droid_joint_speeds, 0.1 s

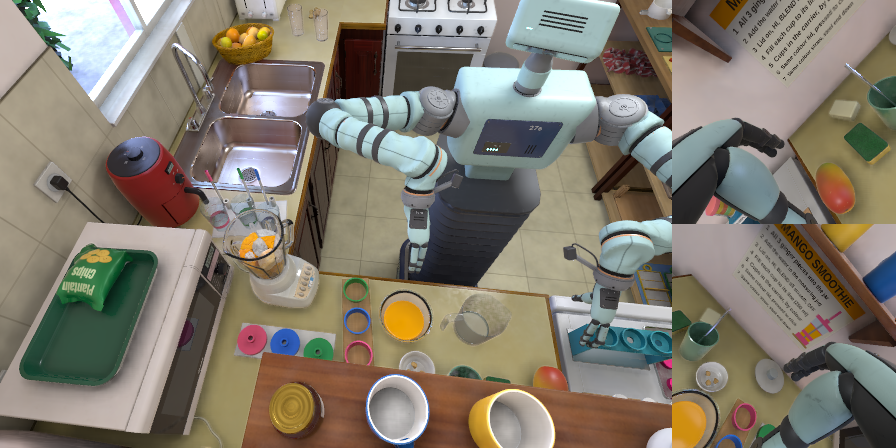R joints 83 86 -55 120 -127 97 -153, 438 -267 1323, 0 1 -100, 100 0 0, 81, tips 13 -10 103, 18 89 104, 3 90 105. L joints 82 50 -65 103 89 -99 100, 525 105 1222, 0 0 -100, -100 0 0, 81, tips 13 10 103, 18 -89 104, 3 -90 105. Torso joints 415. Base. Camera 813 -363 2026, -51 -10 -85, -13 99 -5

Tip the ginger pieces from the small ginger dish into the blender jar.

[-0.02, 0.02, 0.01, 0.00, 0.01, -0.02, -0.01, 0.00, 0.000, 0.000, 0.000, 0.000, 0.000, 0.000, 0.000, 0.000, 0.000, 0.01, -0.02, -0.01, -0.01, 0.00, -0.01, 0.01, 0.00, 0.000, 0.000, 0.000, 0.000, 0.000, 0.000, 0.000, 0.000, 0.000, 0.000, 0.000, 0.000, 0.00]
